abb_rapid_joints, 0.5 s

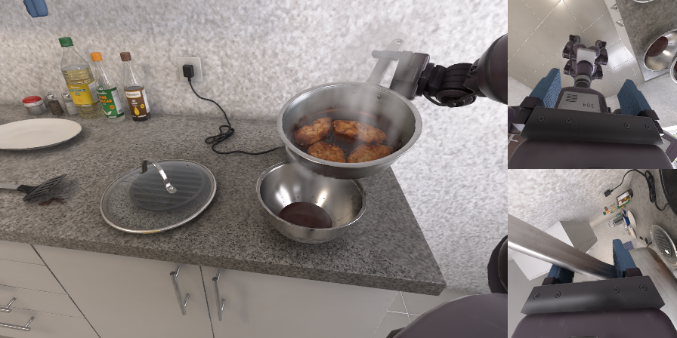R joints 61 119 -89 93 -117 -49 -27, 541 -667 1166, 95 31 1, -10 34 -94, 62. L joints 131 49 -72 103 -53 97 -93, 460 -10 1333, 0 0 -100, 0 -100 0, 94. Torso joints 216. Camera 191 -54 1342, 65 -49 -58, -60 -80 0
T_ROB_R: MoveAbsJ [61.3,118.9,-88.9,92.7,-116.9,-49.0,-26.7], vmax, fine, tool0;
T_ROB_R: g_MoveTo 61.5;
T_ROB_L: MoveAbsJ [130.6,48.7,-72.0,102.7,-53.3,97.4,-93.1], vmax, fine, tool0;
T_ROB_L: g_MoveTo 94.0;
Set_torso [215.9];

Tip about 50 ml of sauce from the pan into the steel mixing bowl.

T_ROB_R: MoveAbsJ [61.2,119.2,-88.5,93.2,-116.6,-48.7,-22.6], vmax, fine, tool0;
T_ROB_R: g_MoveTo 52.5;
T_ROB_L: MoveAbsJ [130.4,48.8,-71.9,102.9,-53.3,97.3,-93.1], vmax, fine, tool0;
